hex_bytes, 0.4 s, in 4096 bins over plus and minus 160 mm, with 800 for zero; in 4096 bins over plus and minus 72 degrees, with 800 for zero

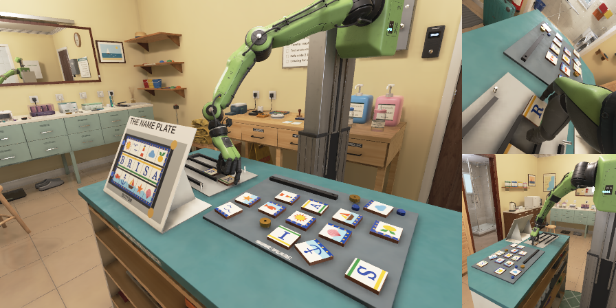R -27 339 785, -21 98 6, 65 19 -73, 46, tips 15 8 124, 15 94 125, 6 43 74, -10 40 66. Base. Camera 367, -1 32 95, 100 3 0

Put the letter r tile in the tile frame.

7FF8937DA7EE80F7F3A508008008008028057F98008008008008008007FF8007FE
